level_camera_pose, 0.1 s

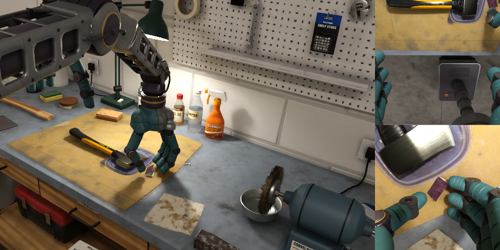R -87 707 1112, -1 100 -1, 89 1 45, 42, tips 0 -37 232, 37 33 235, 0 34 235, -37 34 235. L -378 441 1105, 0 100 0, 83 0 -56, 202, tips 0 120 232, 37 -117 234, 0 -117 234, -37 -117 234. Camera 755, 3 44 90, 100 -6 0
R478677528499600499589501545042t500500500i500500500m500500500r500500500 L405610526500600500583500444202t500500500i500500500m500500500r500500500

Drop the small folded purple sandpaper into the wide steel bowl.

R478678528499600499589501545042
